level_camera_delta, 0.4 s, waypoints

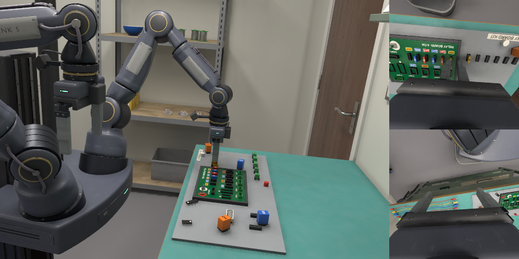R -210 243 664, 0 100 0, 22 0 98, 110. L 106 460 1151, 0 100 0, 13 0 99, 15. Base. Camera 526, 2 30 95, 100 -7 0

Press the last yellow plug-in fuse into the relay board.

R500500500500500500500 L503510544500500500500 B500500500
